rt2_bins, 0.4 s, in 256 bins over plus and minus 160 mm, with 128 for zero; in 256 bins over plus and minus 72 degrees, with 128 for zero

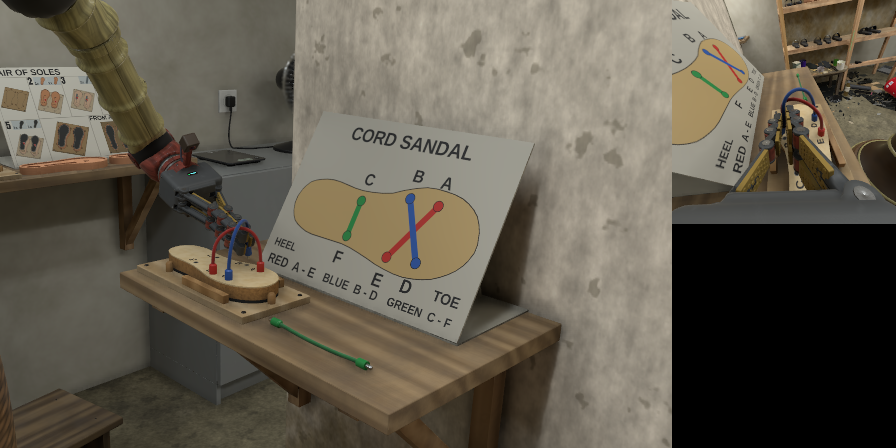R 631 143 85, 2 -93 -38, -99 3 -11, 4. Camera -31 -711 407, 69 67 -26, 71 -71 4

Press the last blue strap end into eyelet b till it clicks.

0 127 128 127 127 127 128 254
